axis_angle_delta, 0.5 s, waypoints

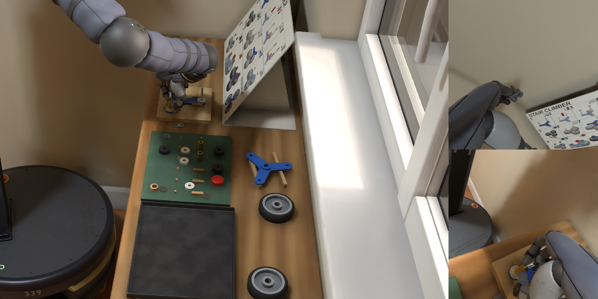R 404 -191 794, -2 2 -100, -34 94 3, 1, tips 18 34 106, 19 57 108, 7 44 66, -10 41 59, -22 40 54. L 610 -23 1314, 0 0 -100, -100 0 0, 96, tips 15 12 123, 21 -106 124, 4 -106 125, -13 -107 122, -28 -104 102. Camera 111 -1605 1815, 24 74 -63, 97 -24 8

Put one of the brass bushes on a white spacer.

right position: 0.0 0.0 0.0; gripper: 1.4; thumb: -0.1 -0.7 0.2; index: -0.1 1.0 0.0; middle: 0.0 -0.1 0.3; ring: 0.0 0.0 0.2; little: 0.0 -0.1 0.2
left position: 0.0 0.0 0.0
